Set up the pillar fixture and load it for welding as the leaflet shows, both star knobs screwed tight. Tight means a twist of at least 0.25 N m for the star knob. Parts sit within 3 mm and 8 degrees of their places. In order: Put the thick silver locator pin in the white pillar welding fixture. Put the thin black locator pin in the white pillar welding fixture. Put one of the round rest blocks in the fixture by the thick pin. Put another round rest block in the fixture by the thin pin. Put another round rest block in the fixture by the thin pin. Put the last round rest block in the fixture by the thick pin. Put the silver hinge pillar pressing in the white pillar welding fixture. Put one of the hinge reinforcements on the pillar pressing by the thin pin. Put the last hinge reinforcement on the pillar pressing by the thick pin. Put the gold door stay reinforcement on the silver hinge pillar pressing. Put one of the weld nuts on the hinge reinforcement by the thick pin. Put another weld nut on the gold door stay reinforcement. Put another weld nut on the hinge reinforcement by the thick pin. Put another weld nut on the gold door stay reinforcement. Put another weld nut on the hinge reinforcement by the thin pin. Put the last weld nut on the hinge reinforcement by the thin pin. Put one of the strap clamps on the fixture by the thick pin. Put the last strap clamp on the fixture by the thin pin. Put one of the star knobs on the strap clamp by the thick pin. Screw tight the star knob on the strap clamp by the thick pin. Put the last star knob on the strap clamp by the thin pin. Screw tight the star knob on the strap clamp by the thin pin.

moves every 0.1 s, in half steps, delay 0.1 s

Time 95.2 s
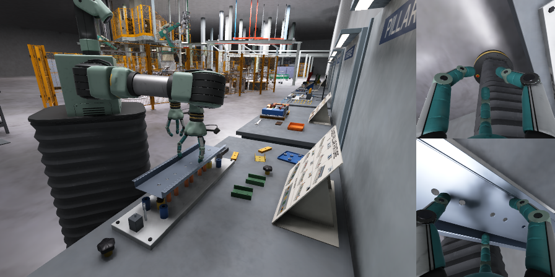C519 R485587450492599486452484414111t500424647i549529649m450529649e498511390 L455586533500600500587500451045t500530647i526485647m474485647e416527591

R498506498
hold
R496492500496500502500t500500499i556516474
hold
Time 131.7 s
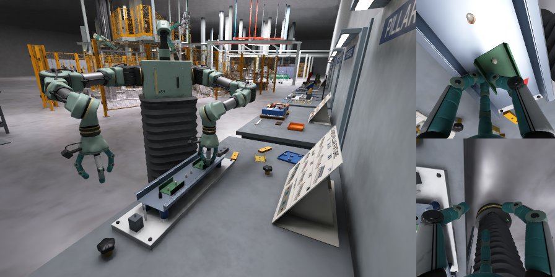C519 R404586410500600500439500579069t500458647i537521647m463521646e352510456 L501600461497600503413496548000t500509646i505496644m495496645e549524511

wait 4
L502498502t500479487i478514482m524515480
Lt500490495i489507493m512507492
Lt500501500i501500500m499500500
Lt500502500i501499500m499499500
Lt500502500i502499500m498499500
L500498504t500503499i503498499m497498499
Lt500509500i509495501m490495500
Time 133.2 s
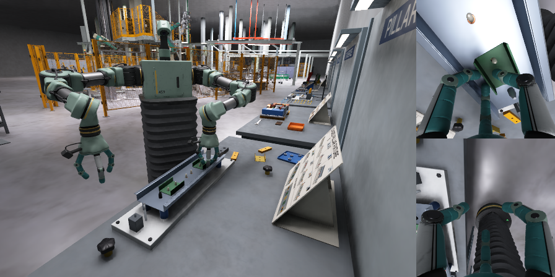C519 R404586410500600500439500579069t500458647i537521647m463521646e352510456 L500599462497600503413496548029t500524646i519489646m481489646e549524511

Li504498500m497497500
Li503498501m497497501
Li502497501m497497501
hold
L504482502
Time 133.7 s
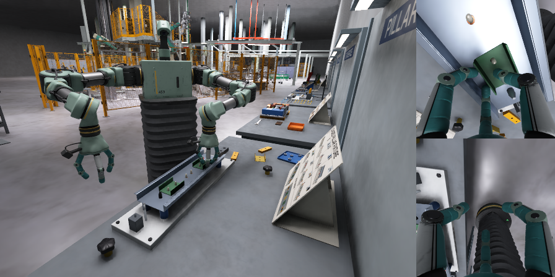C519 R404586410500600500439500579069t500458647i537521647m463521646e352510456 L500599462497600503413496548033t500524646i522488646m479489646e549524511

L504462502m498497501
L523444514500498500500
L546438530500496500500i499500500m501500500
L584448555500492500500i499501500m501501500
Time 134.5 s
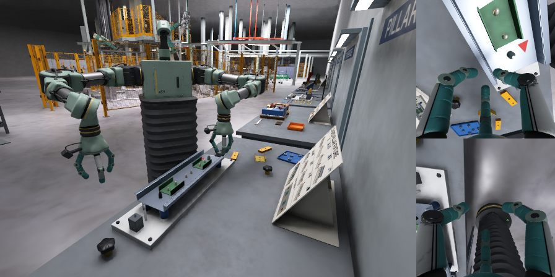C519 R404586410500600500439500579069t500458647i537521647m463521646e352510456 L523588475498600502409497541034t500524646i521487647m478487647e567514529

L645498592500486498500
L645498592500484498500
L645498592500484498500
L643498592498484498500
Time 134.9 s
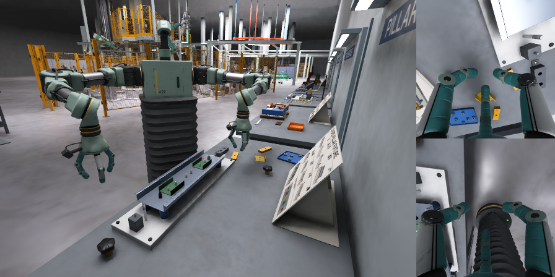C519 R404586410500600500439500579069t500458647i537521647m463521646e352510456 L547588490498600501406498534033t500524646i521488647m479487647e577512552

L645500594498486498500
L643506592498486498500
L641514590500486498500
L620538578500486498500
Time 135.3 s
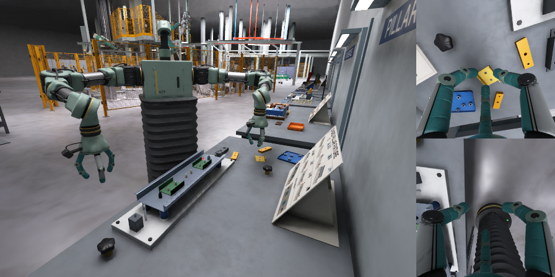C519 R404586410500600500439500579069t500458647i537521647m463521646e352510456 L571589505499600500403499526033t500524646i521488647m479487647e581511572

L595562562500490498500
L559572539500494498500
L530564520
L511546509
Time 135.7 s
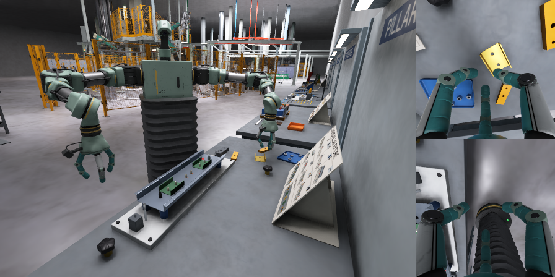C519 R404586410500600500439500579069t500458647i537521647m463521646e352510456 L584600513499600500402499521033t500524646i521488647m479487647e581514578

L502530504
hold
hold
L498498502
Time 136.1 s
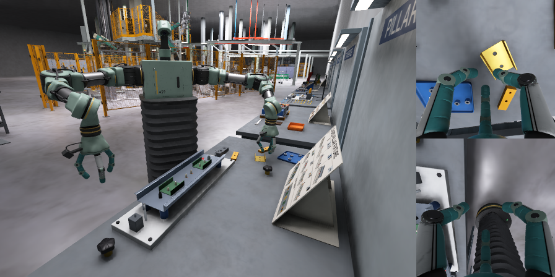C519 R404586410500600500439500579069t500458647i537521647m463521646e352510456 L584604514500600500402500521033t500524646i521488647m479487647e581515578

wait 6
L496496500
hold
hold
hold
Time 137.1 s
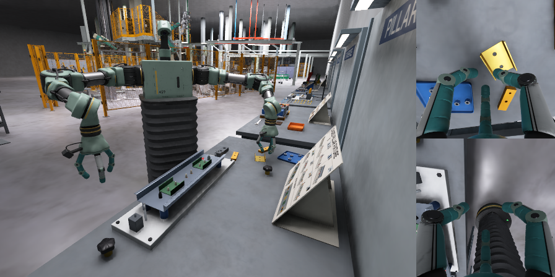C519 R404586410500600500439500579069t500458647i537521647m463521646e352510456 L584604513500600500402500521033t500524646i521488647m479487647e581516578

hold
L492520503500498500500t500496501i496503500m505503500
L486542505
L486558505t500495500i495503500m505503500
L492554505t500494500i495503500m505503500
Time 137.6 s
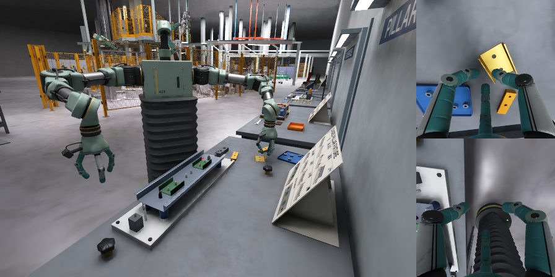C519 R404586410500600500439500579069t500458647i537521647m463521646e352510456 L583611514500600500402499520023t500519647i517491647m484490647e581518576

L496536502t500494500i495503500m505503500
L498518502t500495500i495503500m505503500
Lt500494500i497501500m505503500
Lt500494500i500500499m505503500
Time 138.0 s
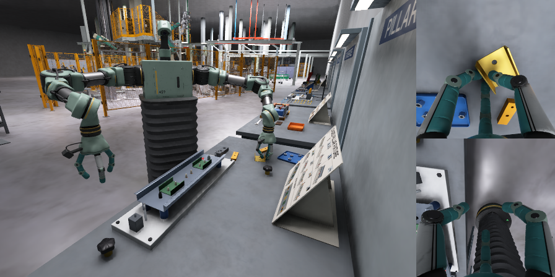C519 R404586410500600500439500579069t500458647i537521647m463521646e352510456 L583615514500600500402500520012t500513647i512493647m488493647e581520575

Lt500494499m505504499
Lt500496500m506504499
Lt500499499
Lt500490495i489507495m512509492
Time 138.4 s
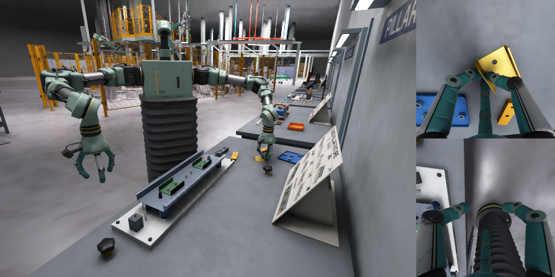C519 R404586410500600500439500579069t500458647i537521647m463521646e352510456 L582615514500600500402500520007t500510648i513492646m492494648e581520575

Lt500481488i478513486m522515482
Lt500475483i473516479m527518474
Li477514481m524517477
Li477514481
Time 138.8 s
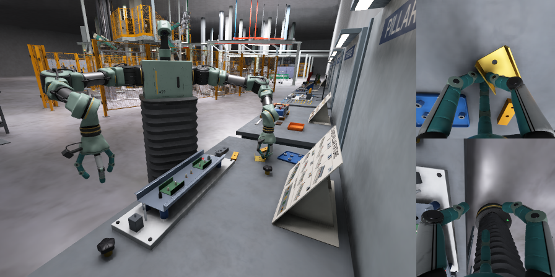C519 R404586410500600500439500579069t500458647i537521647m463521646e352510456 L582615514500600500402500520000t500508646i507495644m497495645e581520575

Lm524518478
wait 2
L498474502498500498500
L496446502
L488404495
L477378484500502500500m525518477
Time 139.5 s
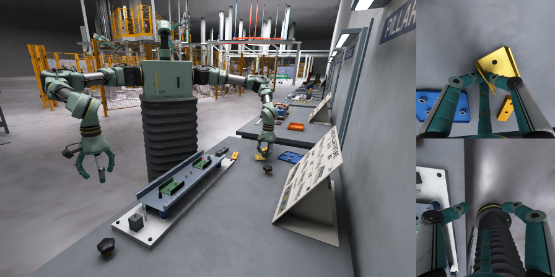C519 R404586410500600500439500579069t500458647i537521647m463521646e352510456 L582608514501600500402501520000t500508646i507495644m497495645e581517577

L451370462500504500500
L424384442500506500500
L396418419500510500500
L379452406502510500500
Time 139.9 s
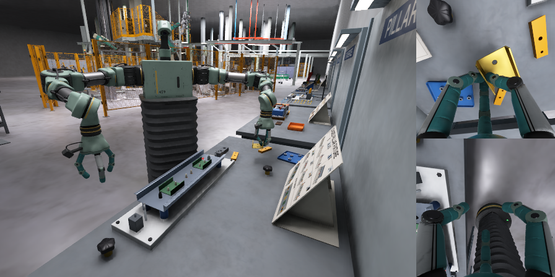C519 R404585410500600500439500579069t500458647i537521647m463521646e352510456 L572589505501600499403501523000t500508646i507495644m497495645e582512573

L370478399502512500500
L366490399502512500500
L366494399500512502500
L366494399498512502500
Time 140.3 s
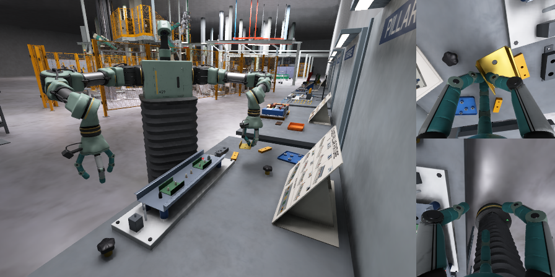C519 R404586410500600500438500579069t500458647i537521647m463521646e352510456 L551587488501600500404501530000t500508646i507495644m497495645e578513552

L366496399498512502500
L366496397498512500500
L366496399500512500500
L368496397500512500500
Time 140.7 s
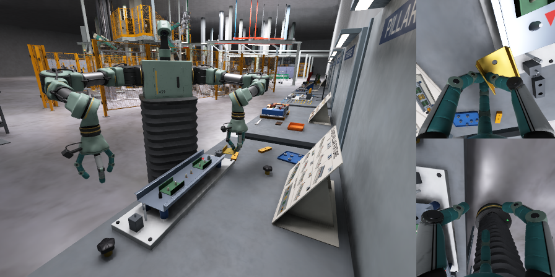C519 R404586410500600500439500579069t500458647i537521647m463521646e352510456 L529587471501600500407501536000t500508646i507495644m497495645e567514529

L368496399500512502500
L368496399498512502500
L368496399498514502500
L371498401498512500500
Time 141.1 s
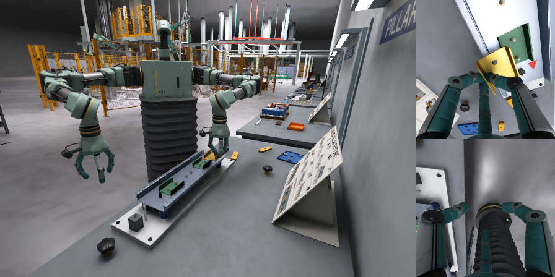C519 R404586410500600500439500579069t500458647i537521647m463521646e352510456 L505587451500600500410500543000t500508646i507495644m497495645e549515509

L383504410500512500500
L400510426498510500500
L426514446
L453516466
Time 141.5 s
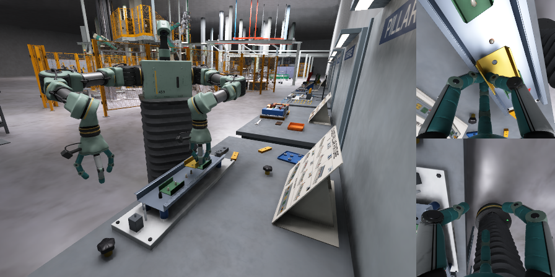C519 R404586410500600500439500579069t500458647i537521647m463521646e352510456 L490589439500600500412500548000t500508646i507495644m497495645e529516497

L475516484
L490514495500502500500
L498508500
hold
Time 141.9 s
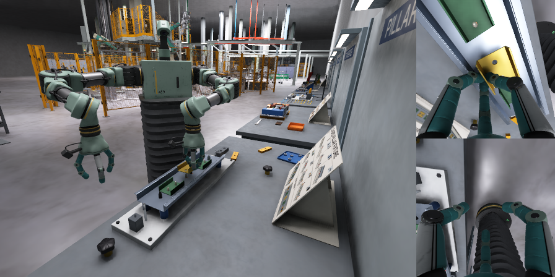C519 R404586410500600500439500579069t500458647i537521647m463521646e352510456 L486592437501600500413501549000t500508646i507495644m497495645e525518495

hold
L500496504
hold
hold
hold
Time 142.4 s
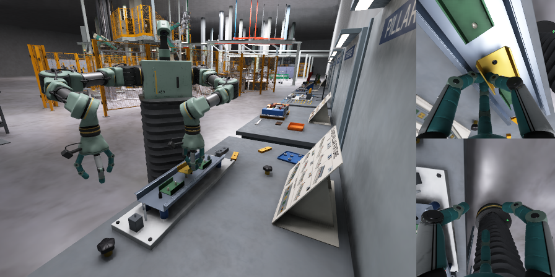C519 R404586410500600500439500579069t500458647i537521647m463521646e352510456 L486592437501600500413501549000t500508646i507495644m497495645e524518495

hold
hold
L504496504
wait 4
L502498504500498502500
L504502506504496504500
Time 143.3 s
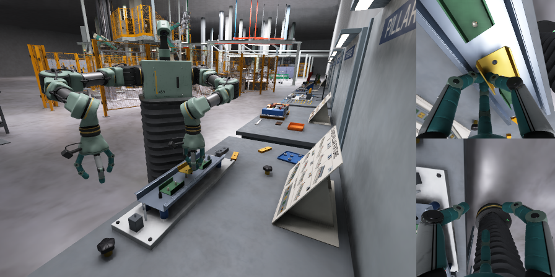C519 R404586410500600500439500579069t500458647i537521647m463521646e352510456 L487592437501600500413501549000t500508646i507495644m497495645e525518495

L504508506506492506500
L506510506505492508500
L504510504504492506500
L504510504
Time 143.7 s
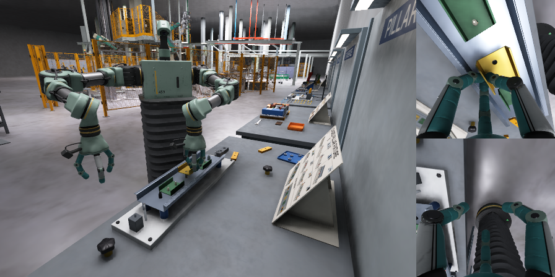C519 R404586410500600500439500579069t500458647i537521647m463521646e352510456 L487594437497600502411496545000t500508646i507495644m497495645e525520495

L502510504502498502500
L500512504
L500512504
L500512504
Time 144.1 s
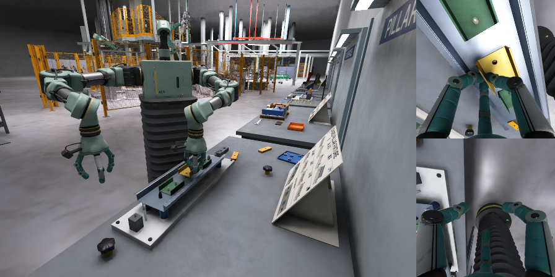C519 R404586410500600500439500579069t500458647i537521647m463521646e352510456 L487596437496600503410495544000t500508646i507495644m497495645e524522495

L502510504
L502510504
L502510504
L502510504
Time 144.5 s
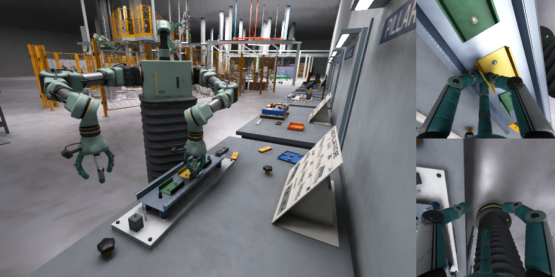C519 R404586410500600500439500579069t500458647i537521647m463521646e352510456 L487599437496600503410495544000t500508646i507495644m497495645e524523495

L502508504
hold
hold
L502496504
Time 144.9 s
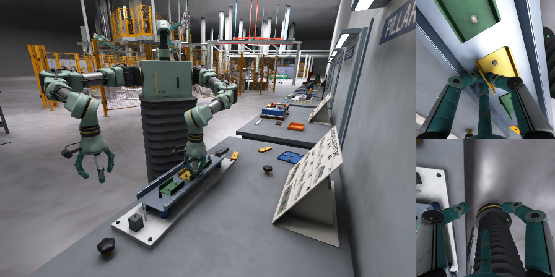C519 R404586410500600500439500579069t500458647i537521647m463521646e352510456 L487600437496600503410495544000t500508646i507495644m497495645e523524495

hold
hold
hold
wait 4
Lt500478486i478514483m524517479
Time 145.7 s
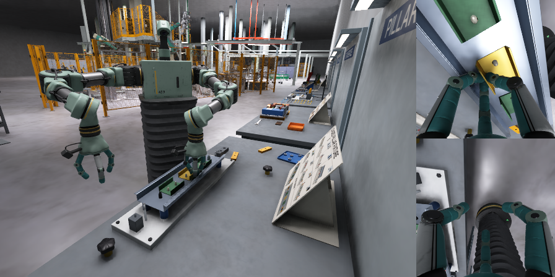C519 R404586410500600500439500579069t500458647i537521647m463521646e352510456 L487600437496600503410495544002t500510647i508494645m496494646e524524495

L502498504t500489494i489507493m512509491
L502500504t500501500i500500501m500500501
L502502504t500502500i501499500m499499500
Lt500502500i502499500m498499500
Lt500503499i503498499m497499499
Lt500508500i507497501m491496500
Lt500510500m489496500
Lt500510501i504499502m491498501
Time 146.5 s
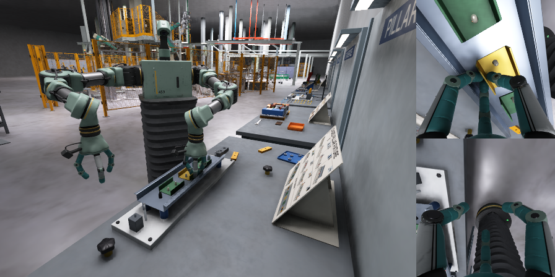C519 R404586410500600500439500579069t500458647i537521647m463521646e352510456 L487600437496600503410495544012t500514645i513492645m490491646e524524495

Lt500508502i503498502m496500501
Lt500506502
Lt500504502i502498502
Li502498501
L500486502
L502466502t500502502m499500500
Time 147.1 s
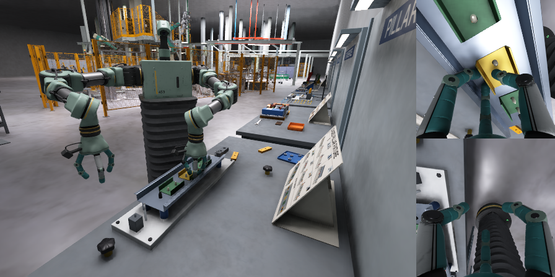C519 R404586410500600500439500579069t500458647i537521647m463521646e352510456 L487600437496600503410495544024t500522647i517491647m484490647e524524495

L519446514500488498500t500501501
L545438534500472498500t500497500
L584446559500448498500t500496499i499501500
L614462581502428498500
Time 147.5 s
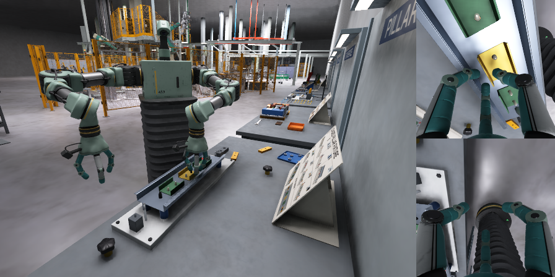C519 R404586410500600500439500579069t500458647i537521647m463521646e352510456 L493591441496600503406496533024t500521647i517490647m483490647e532518498

L635478593502416496500
L643490600504410496500e625510598
L643496598502408496500
L643498600502408496500
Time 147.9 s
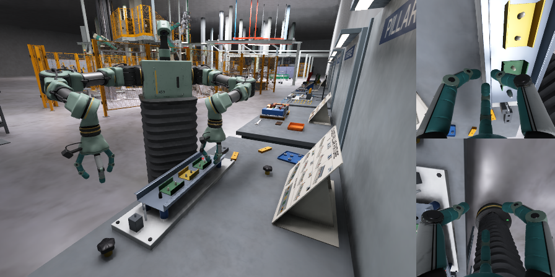C519 R404586410500600500439500579069t500458647i537521647m463521646e352510456 L515589456497600502401497484023t500519647i517491647m483490647e554519514

L643498598502408496500
L643498600502408496500
L645498600502408498500
L643498600502408498500
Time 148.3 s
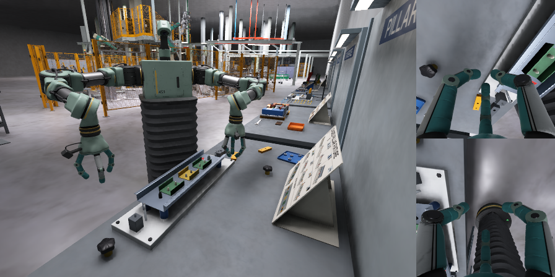C519 R404586410500600500439500579069t500458647i537521647m463521646e352510456 L536589470498600502419499442023t500519647i517491647m483490647e569519535

L645498600502408498500
L643498598502408496500
L643498598502408496500
L643498598500408496500
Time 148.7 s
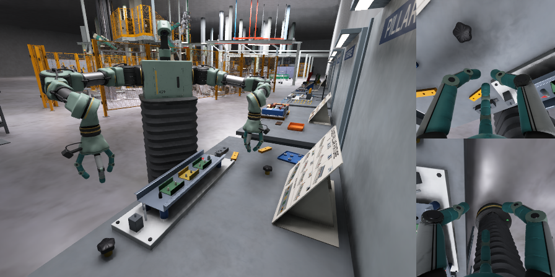C519 R404586410500600500439500579069t500458647i537521647m463521646e352510456 L562589488498600501466501406023t500519647i517491647m483490647e578519556

L643498600500408498500
L643498600500408498500
L641498599500408498500
L641498598500408496500
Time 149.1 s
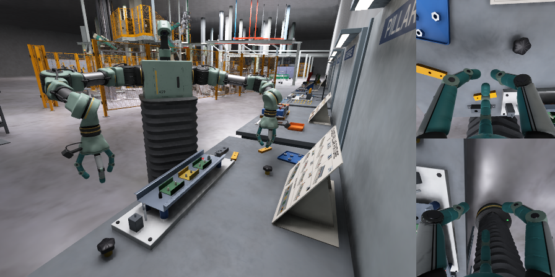C519 R404586410500600500439500579069t500458647i537521647m463521646e352510456 L583589502498600501511501401023t500519647i517491647m483490647e581518573

L641506598500408498500
L639520595500410498500
L624542586500420498500
L601566570500434498500
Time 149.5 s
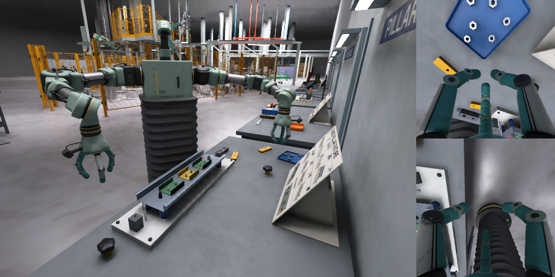C519 R404586410500600500439500579069t500458647i537521647m463521646e352510456 L607591518499600500560501420023t500519647i517491647m483490647e581517583

L566574549500456498500
L538566527500474498500
L515548513
L504530504
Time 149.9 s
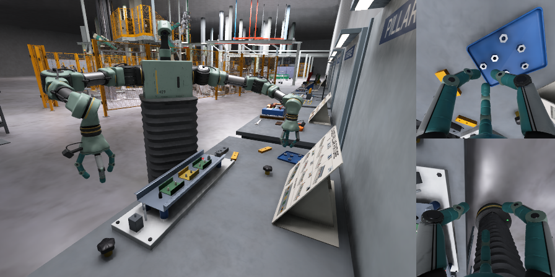C519 R404586410500600500439500579069t500458647i537521647m463521646e352510456 L618603526499600500578501438023t500519647i517491647m483490647e580522581

L498516502
hold
hold
hold
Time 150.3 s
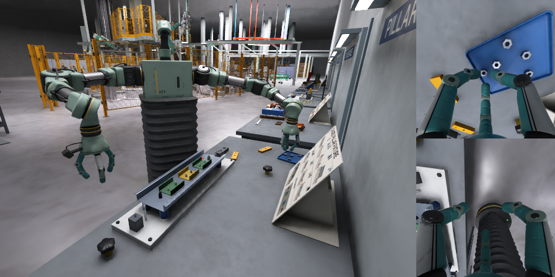C519 R404586410500600500439500579069t500458647i537521647m463521646e352510456 L618606526500600500579501438023t500519647i517491647m483490647e580523581

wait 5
L496496502
L494496500
hold
hold
hold
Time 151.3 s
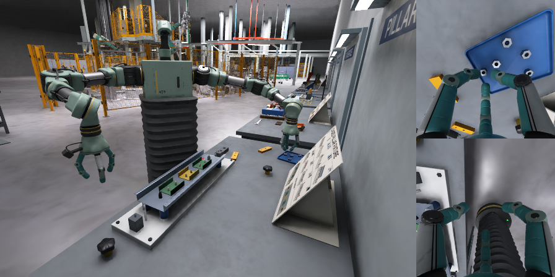C519 R404586410500600500439500579069t500458647i537521647m463521646e352510456 L618606526500600500579501438023t500519647i517491647m483490647e580523581

L500500500498528496500
L504506500499556492500
L506510498497582486500
L506514498499590486500
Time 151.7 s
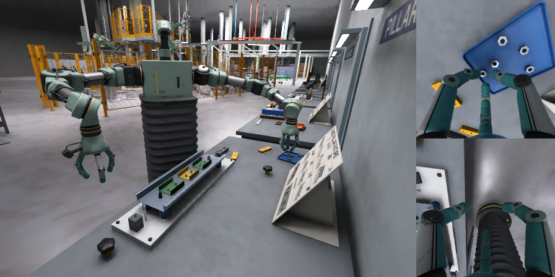C519 R404586410500600500439500579069t500458647i537521647m463521646e352510456 L619607526503600499562498421023t500519647i517491647m483490647e580523581

L504514498499584486500
L502516498501568488500
L500518500501544492500
L500518500
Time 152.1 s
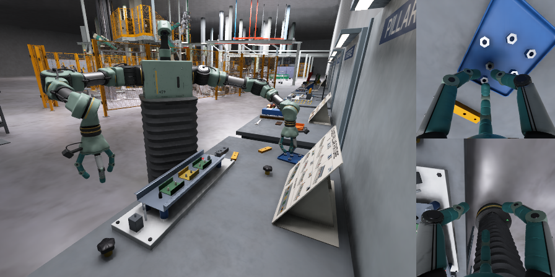C519 R404586410500600500439500579069t500458647i537521647m463521646e352510456 L620611525510599497522495403023t500519647i517491647m483490647e580524582

L500514500
L498506498
L498502494
L501500488
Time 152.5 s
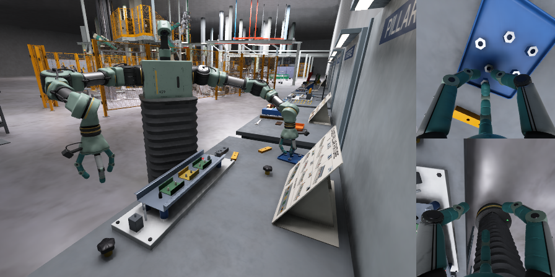C519 R404586410500600500439500579069t500458647i537521647m463521646e352510456 L620612525510599497520495402021t500519647i517491647m485491646e580525581

L503500484
L504500480
L504500480m497499502
L504498480
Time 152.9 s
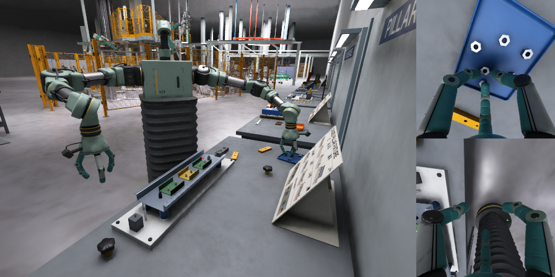C519 R404586410500600500439500579069t500458647i537521647m463521646e352510456 L621612522509599497520495402021t500519647i517491647m486490645e580526578

L501492488500500500500m496499502
L496488496500500502500
L481484507503500510500m496500502
L469484514507500519500m499500501
